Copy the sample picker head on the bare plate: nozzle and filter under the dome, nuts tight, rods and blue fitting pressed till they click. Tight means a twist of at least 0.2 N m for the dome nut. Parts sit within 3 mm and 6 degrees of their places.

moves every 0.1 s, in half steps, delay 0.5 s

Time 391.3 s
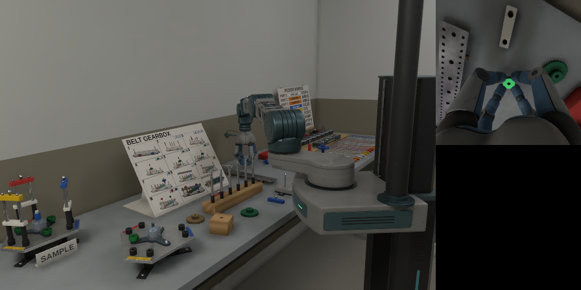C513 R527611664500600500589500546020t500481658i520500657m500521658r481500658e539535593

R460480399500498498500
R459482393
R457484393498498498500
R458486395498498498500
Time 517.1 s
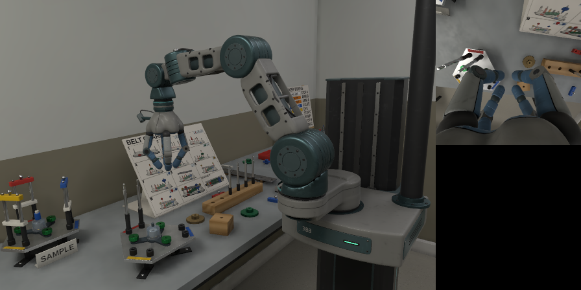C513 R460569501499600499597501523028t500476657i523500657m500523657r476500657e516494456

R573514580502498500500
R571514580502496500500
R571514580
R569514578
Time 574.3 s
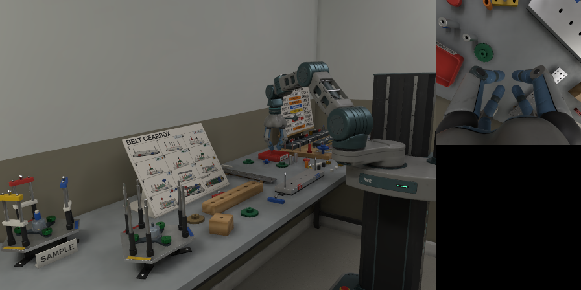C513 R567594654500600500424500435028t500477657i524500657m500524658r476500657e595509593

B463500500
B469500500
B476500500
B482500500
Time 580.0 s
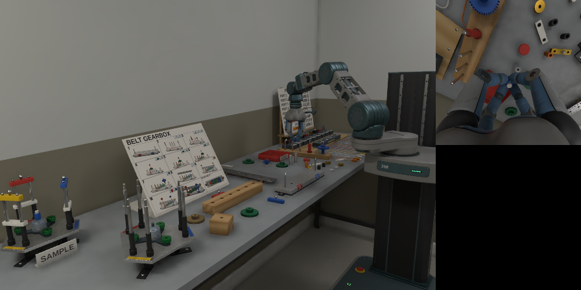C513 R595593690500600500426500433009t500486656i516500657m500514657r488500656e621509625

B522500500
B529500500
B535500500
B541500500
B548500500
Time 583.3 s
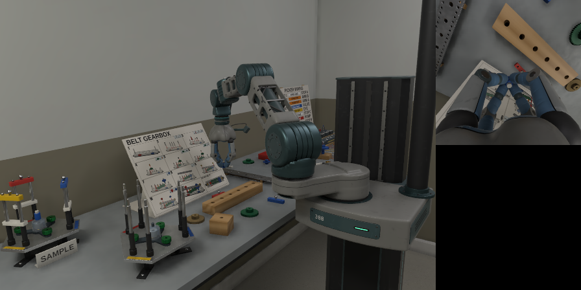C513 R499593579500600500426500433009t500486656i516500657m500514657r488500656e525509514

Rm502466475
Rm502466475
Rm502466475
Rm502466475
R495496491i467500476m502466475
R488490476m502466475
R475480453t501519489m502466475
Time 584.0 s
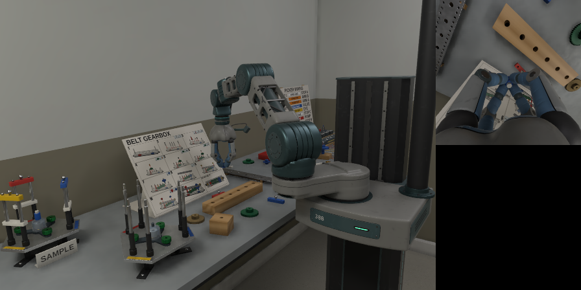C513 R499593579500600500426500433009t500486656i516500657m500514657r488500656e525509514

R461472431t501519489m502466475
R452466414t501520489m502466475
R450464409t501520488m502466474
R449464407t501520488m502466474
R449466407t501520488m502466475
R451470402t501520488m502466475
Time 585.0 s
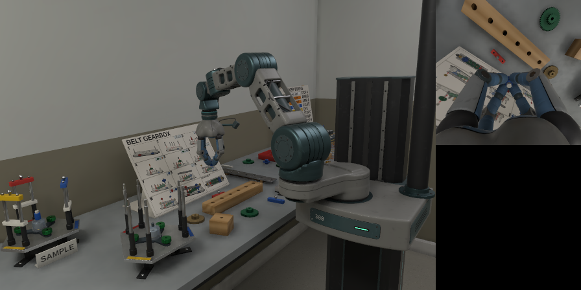C513 R484583553500600500426500433009t500486656i516500657m500514657r488500656e524500493

R458484397t501520488m503466475
R458484397t501520488m503466475e502502449
R458482397t501520488m503466475
R458484395t501520488m503466475
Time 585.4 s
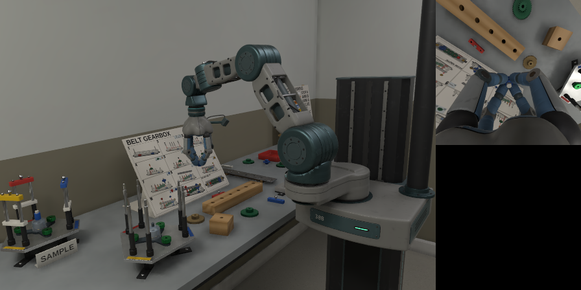C513 R475578531500600500426500433009t500486656i516500657m500514657r488500656e524497479

R458484397t501520488m503466475
R458486397t501520488m503466475
R458486397t501520488m503466474
R461500403t501520488m503466474
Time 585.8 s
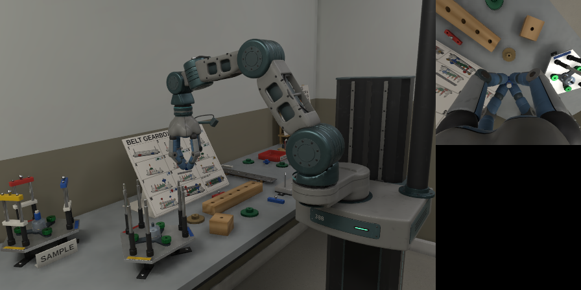C513 R466574509500600500426500433009t500486656i516500657m500514657r488500656e525496468

R461518407t501520488m503466474
R465540414t501520488m503466474
R470554424t501520488m503466474
R477552441t501520488m503466474r529500479
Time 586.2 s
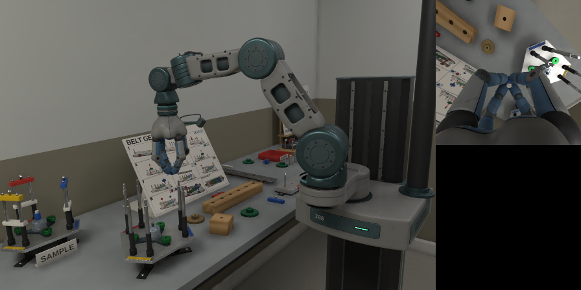C513 R457571487500600500426500433009t500486656i516500657m500514657r488500656e523496459

R484536460t501520488i466500475m503466474
R491520479500502500500t501520488m503466474
Rt501520488m503466474
R500500500498500502500t501520488m503466474
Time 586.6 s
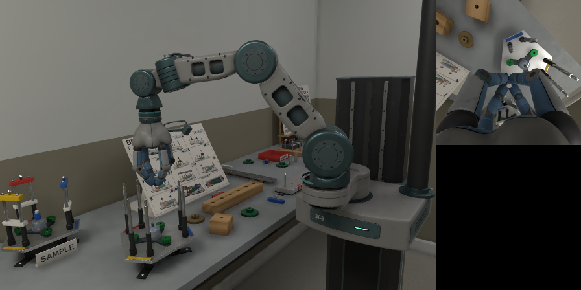C513 R450576468501600500426501433009t500486656i516500657m500514657r488500656e518500453

Rt501520488m503466474
Rt501520488m503466474
Rt501520488m503466474
R504504497t501520488m503466474
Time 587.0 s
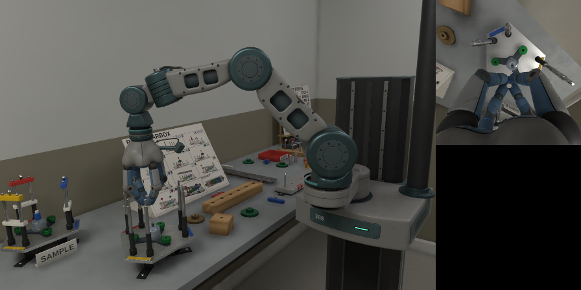C513 R447583460501600500425501434009t500486656i516500656m500514657r488500656e516502451

R509506493t501520488m503466474
R513518490t501520488m503466474
R515534490502500500500t501520488m503466474
R511544492t501520488m503466474
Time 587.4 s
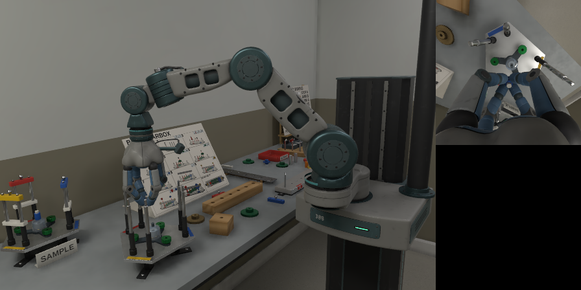C513 R447583460500600500425499434009t500486656i516500656m500514657r488500656e517502451

R503546495t501520489m503466475r529500480e491518495
R500540500t501520489m503466475e491522497
R500528502t501520489m503466475e494516499
R500516500500500500500t501520488m503466475e496504501
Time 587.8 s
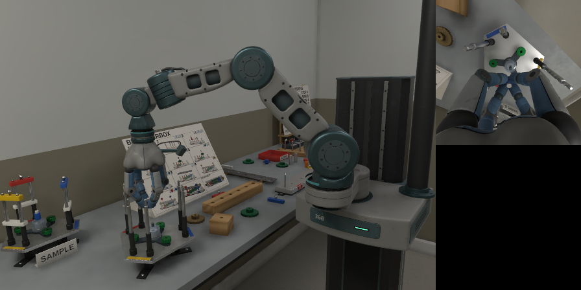C513 R448586459500600500425500434009t500486656i516500656m500514657r488500656e518502450

R500512500t501520488m503466475
Rt501520488m503466474
Rt501520489m503466475
Rt501520489m503466475
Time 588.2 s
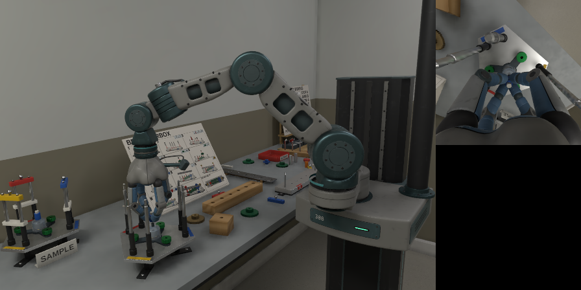C513 R449595458500600500425500434009t500486657i516500656m500514657r488500656e517505449

Rt501520488m503466475
R500500500t501520488m503466475
R500506500t501520488m503466475
R500514502t501520488m503466474
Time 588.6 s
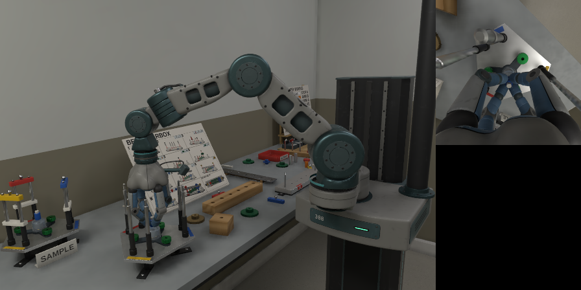C513 R449596458500600500425500434009t500486657i516500656m500514657r488500656e516505449

R500520502t501520488m503466474
R500524500t501520488m503466474
R500526500t500521486i468500478m500467476r531500477
hold
R500516502
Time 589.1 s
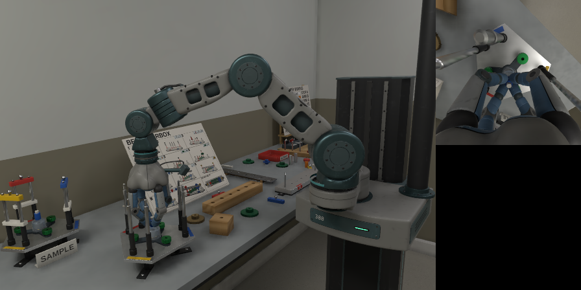C513 R449597458500600500425500434009t500486657i516500656m500514657r488500656e516505449

R500508502
R500500500
R500494500
R500492502
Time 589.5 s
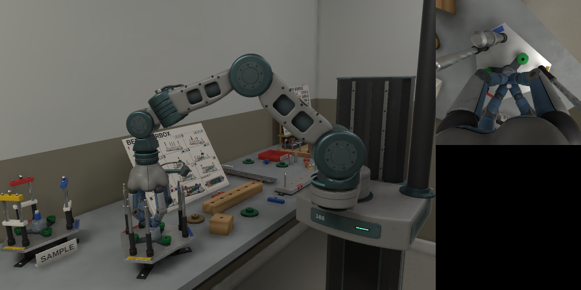C513 R449597458499600500425500434009t500486656i516500656m500513657r488500656e516505449

hold
hold
R500496502t500514492i478500487m500477486r521500486
R500498502t500503498i495500497m500494497r505500497
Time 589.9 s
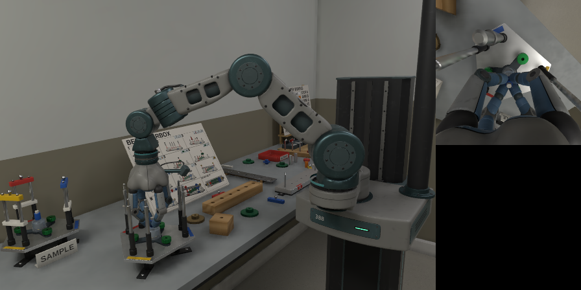C513 R449597458500600500425500434009t500486656i516500656m500514657r488500656e516505450

Rt500498500i502500500m500502500r498500500
R500496500t500497500i503500500m500503500r497500500
R500490500t500494500i505500500m500507500r492500500
R500476500t500493501i506500500m500508500r491500501
R502452500t500495501m500506500
R502428502500498500500i501500501
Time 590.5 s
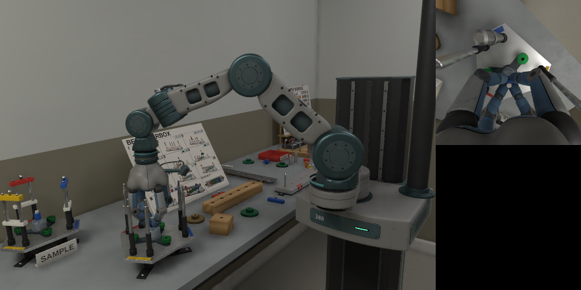C513 R449597458500600500425500434012t500484656i518500657m500515657r486500657e516505450

R508412511500492500500
R516408526500486498500i499500500
R528418548500476498500
R536432565500468498500
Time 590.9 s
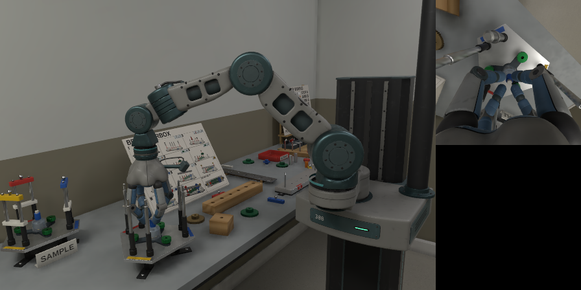C513 R449591458500600500425500434027t500477657i524500657m500523657r478500657e517503449

R545454572500466498500
R549474569500468500500
R542492552500474500500
R529502534500482498500
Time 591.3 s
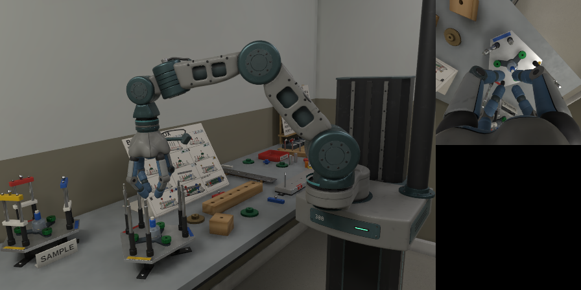C513 R453573464500600500433500426028t500477657i523500657m500524657r477500658e523497451

R515506516
hold
hold
hold
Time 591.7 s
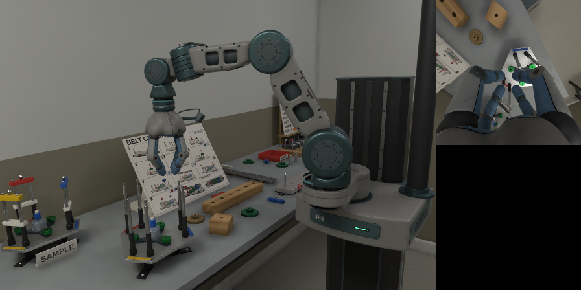C513 R462566478499600500451500413028t500477657i523500657m500524657r477500658e530492455

R500500500 B499500500
B493500500
B482500500
B469500500
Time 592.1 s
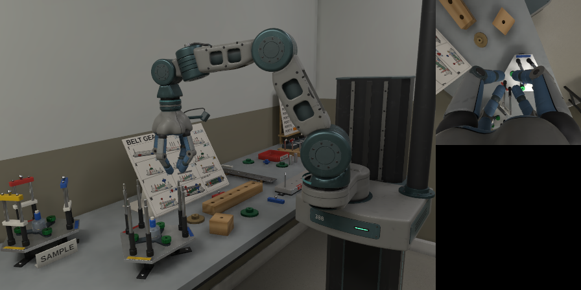C513 R464567480500600500454500411028t500477657i523500657m500524657r477500658e531492456

B457500500
B448500500
B442500500
B439500500
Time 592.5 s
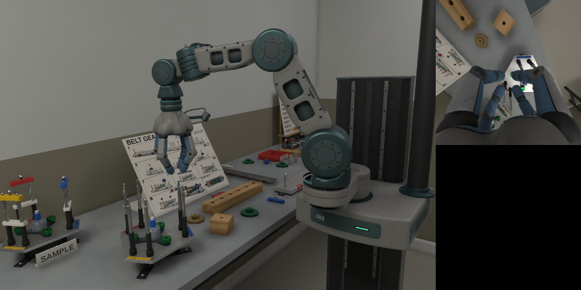C513 R466567482501600500454500411028t500477657i523500657m500524657r477500658e533492459

B440500500
B443500500
B449500500
B458500500
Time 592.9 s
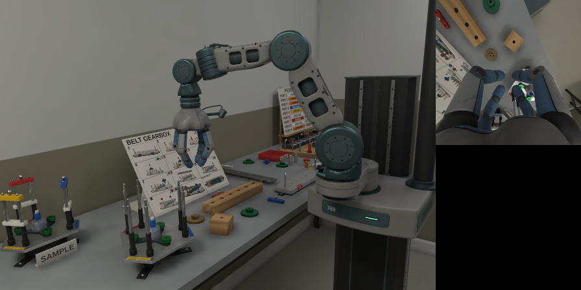C513 R481567499501600500454500411028t500477657i523500657m500524657r477500658e548492475

B469500500
B482500500
B495500499
B504500492
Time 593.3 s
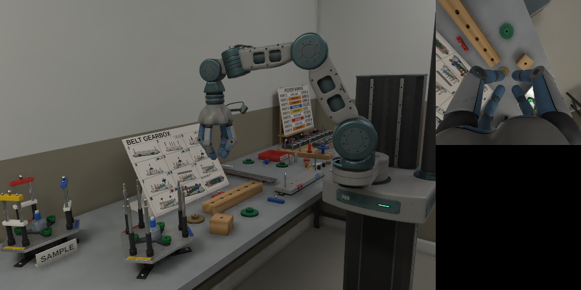C513 R497566518500600500454500411028t500477657i523500657m500524657r477500658e564492494

B509500482
B514500470
R500500502 B519499460
R498500500 B523499451
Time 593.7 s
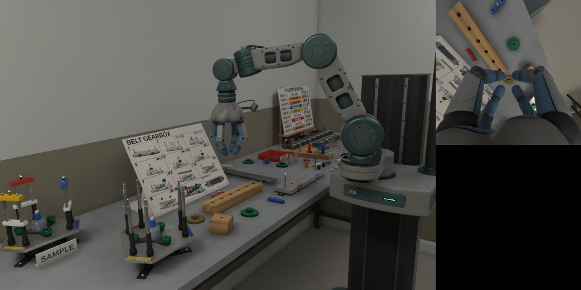C513 R503566525500600500454500411028t500477657i523500657m500524657r477500658e570492501

R498500502 B527499444
B530498437
B533498430
B535498427
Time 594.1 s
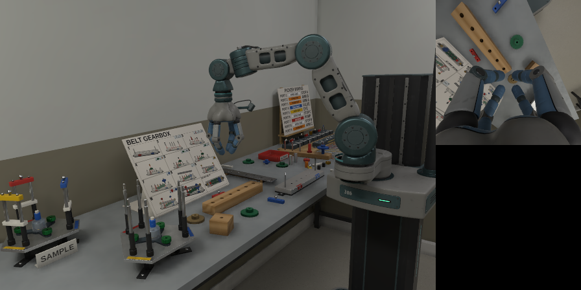C513 R499566531500600500447500415028t500477657i523500657m500524657r477500658e563492502

B536497425
R500500502 B537497422
B537497424
R500500500 B536497426
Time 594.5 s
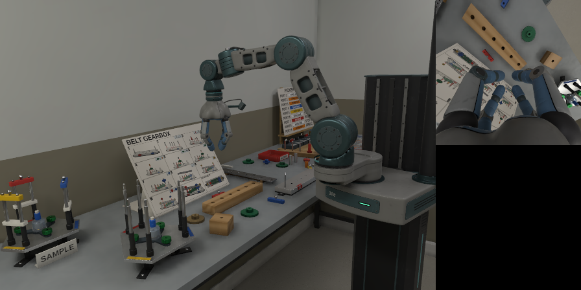C513 R491566548500600500432500427028t500477657i523500657m500524657r477500658e549492507

B534497428
B532498433
B530498440
B527498446
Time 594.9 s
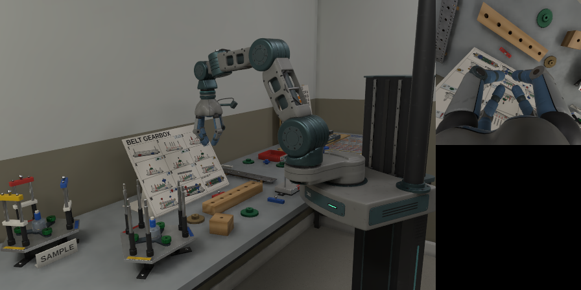C513 R485567571500600500416500445028t500477657i523500657m500524657r477500658e532492517

R500500500 B522499454
B517499464
B513499473
R500500498 B508499482
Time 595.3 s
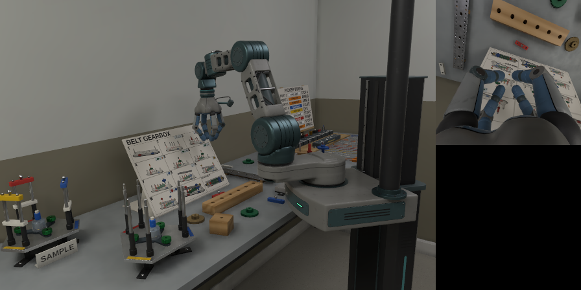C513 R485566591500600500407500464028t500477657i523500657m500524657r477500658e520492528

R498500498
hold
hold
hold
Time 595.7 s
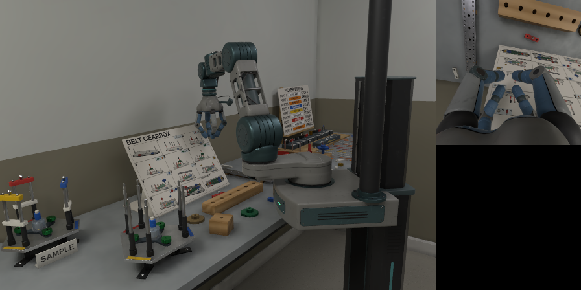C513 R487567602500600500403500475028t500477657i523500657m500524657r477500658e514492536

R508504513t500493500i507500500m500506500r493500500 B500500500
R519506530t500488500i511500500m500511500r489500500
R535514553
R545520572
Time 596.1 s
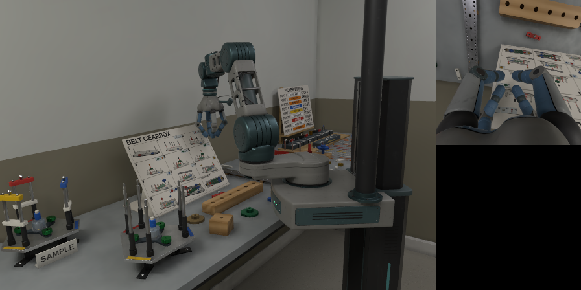C513 R487566603500600500403500476028t500477657i523500657m500524657r477500658e513492536

R550522585
R547524592
R535530596
R521534598
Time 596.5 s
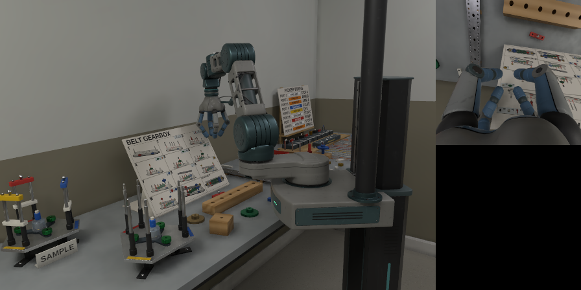C513 R491568609500600500403500476046t500467657i532500657m500532657r468500658e514493541

R509538600
R503540601
R503546601
R505550596
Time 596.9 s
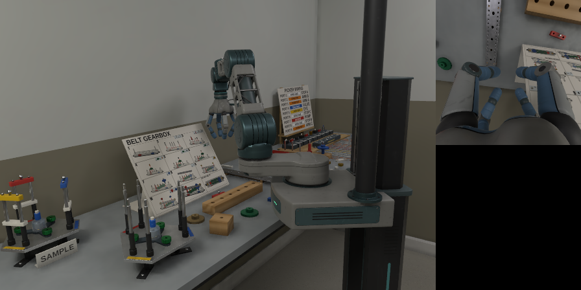C513 R500573628500600499403500476050t500465657i534500657m500534657r466500658e515498559

R506552592
R509552582
R507542562
R504528540e509540535
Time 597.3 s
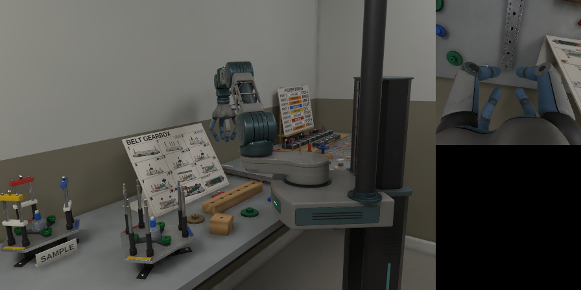C513 R502582649501600499403500476051t500465657i534500657m500535657r466500658e516509580

R501512518
hold
hold
hold
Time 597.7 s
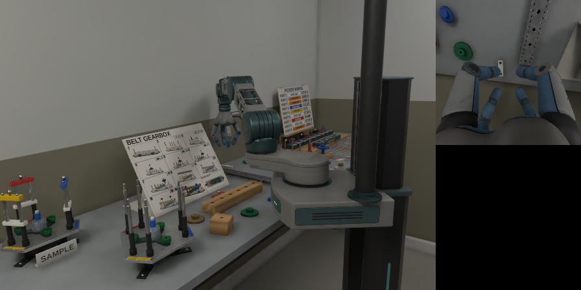C513 R503592666501600498403500476051t500465657i534500657m500535657r466500658e519522596

hold
hold
R499512504
R497530509
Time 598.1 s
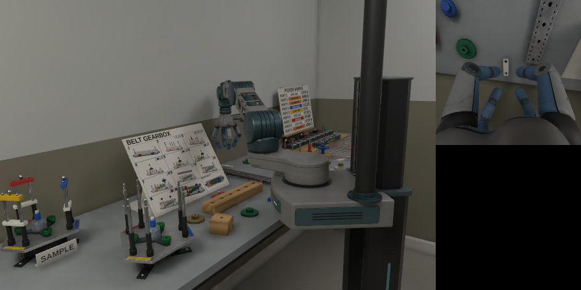C513 R504594668500600499403500476051t500465657i534500657m500535657r466500658e520525598

R498554512
R498572512
R499582508
R501580504502502502500
R498564500
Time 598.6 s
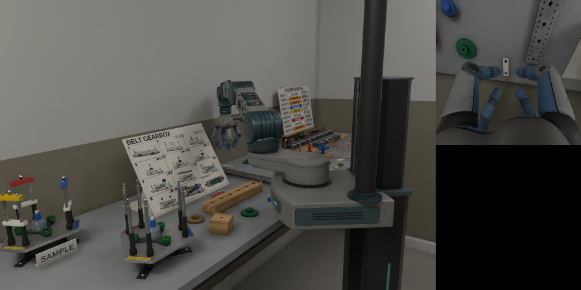C513 R503596669500600500403500476051t500465657i534500657m500535657r466500658e519527599

R500546500
R500528500
R500518500500500500500
hold
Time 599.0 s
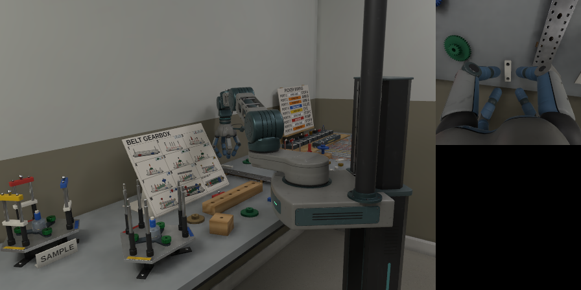C513 R503611671500600499403500477051t500465657i534500657m500535657r466500658e519534602

hold
Rt500504500i496500500m500495500r505500500
hold
Rt500504500i496500500
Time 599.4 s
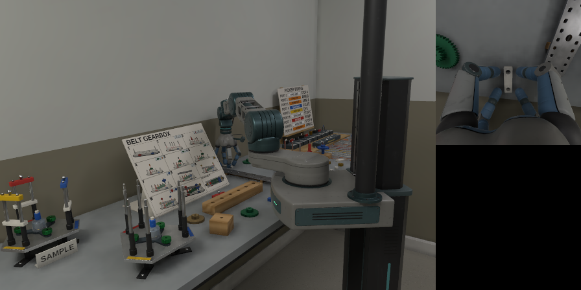C513 R503620671500600500403500477051t500465657i534500657m500535657r466500658e519537603

Rt500504500i496500500m500495500r505500500
Rt500504500i496500500m500495500r505500500
Rt500504500i496500500m500495500r505500500
Rt500504500i496500500m500495500r505500500
Rt500504500i496500500m500495500r505500500
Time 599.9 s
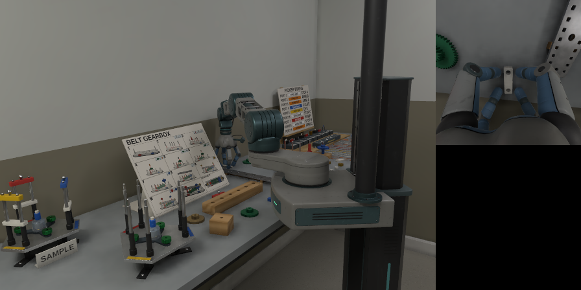C513 R503620671500600500403500477043t500468657i531500657m500531657r470500657e519537603

Rt500504500i496500500m500498500r502500500
Rt500504500i496500500m500501500r499500500
Rt500504498i493500497m500491496r509500496
Rt500515492i476500487m500474486r526500486
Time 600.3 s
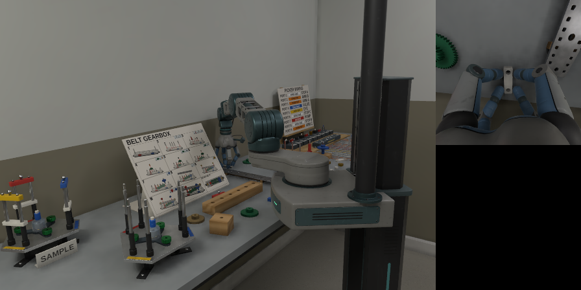C513 R503620671500600500403500477034t500473657i527500657m500526657r475500657e519537603

Rt500525485i462500474m500460473r540500473
Rt500527483i459500470m500458469r542500469
Rt500522487i465500475m500464474r536500474
R502498500t500522486i465500474m500463473r537500473e499504496
R502486500t500523486i464500473m500462472r537500472e499498496
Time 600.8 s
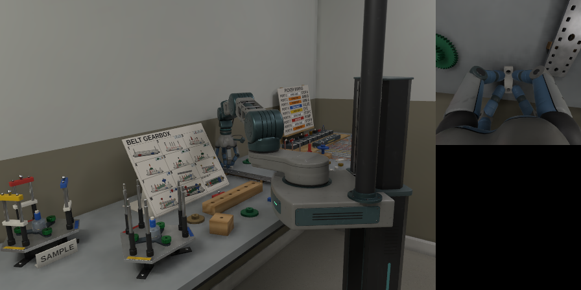C513 R503620671500600500403500477025t500478656i522500657m500522657r478500657e519537603

R500456500e499484494
R500426498
R499406496
R498400490500498500500
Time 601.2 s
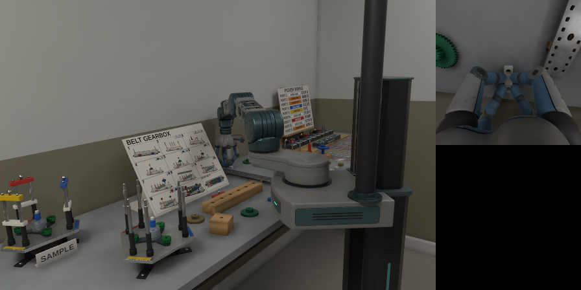C513 R503620671500600500403500477018t500482654i518500655m500518655r482500655e519537603

R497408470500494500500
R494424446498488498500
R490442419498484498500
R489456403500480500500
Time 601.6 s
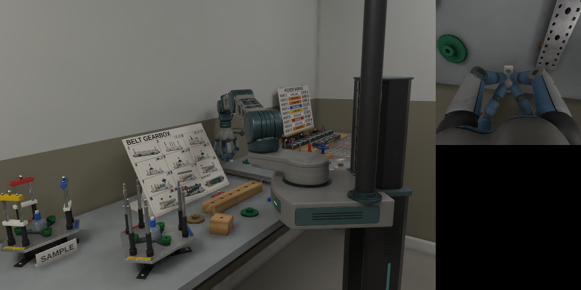C513 R503606671500600500403500477018t500482654i518500655m500518655r482500655e519531601

R490460392500478500500e482438398
R489460390498478498500e484444397
R487464391498478498500
R487464391498480498500
